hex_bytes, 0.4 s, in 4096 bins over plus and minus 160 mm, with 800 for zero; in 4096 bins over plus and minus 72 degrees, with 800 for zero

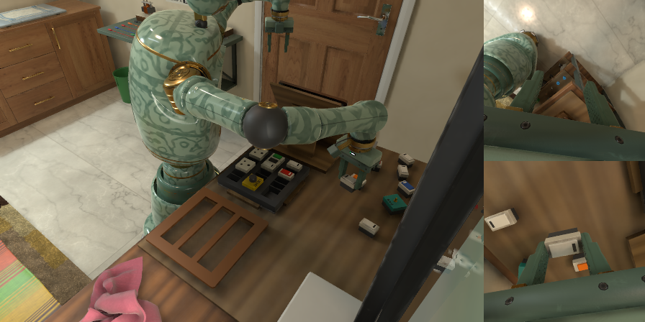R 302 626 672, 1 100 0, -63 0 77, 45. L 145 498 1336, 0 100 0, 100 0 -4, 57. Base. Camera 740, -1 64 77, 100 1 0

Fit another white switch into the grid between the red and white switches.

8C0A3176F80180ECF5AEF8008008008008008007BD800800800
